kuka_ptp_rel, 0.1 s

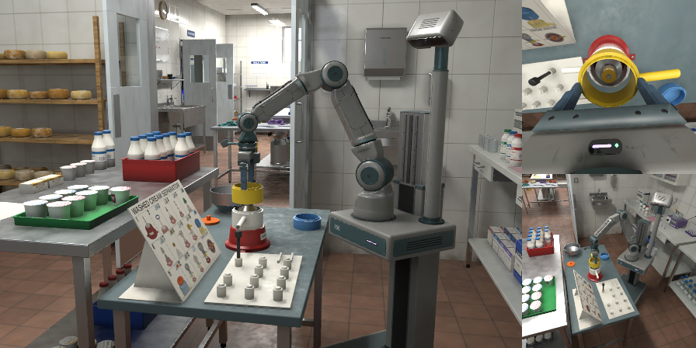R joints 58 21 35 107 -14 57 21, 463 -226 236, 0 0 -100, -62 -79 0, 103. Torso joints 467. Base. Camera 1249 1441 609, -44 -88 -18, -89 45 0

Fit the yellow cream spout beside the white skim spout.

PTP_REL {A1 -0.14, A2 0.12, A3 -0.13, A4 0.36, A5 -0.15, A6 -0.50, A7 0.18}
GRIP(97.6)
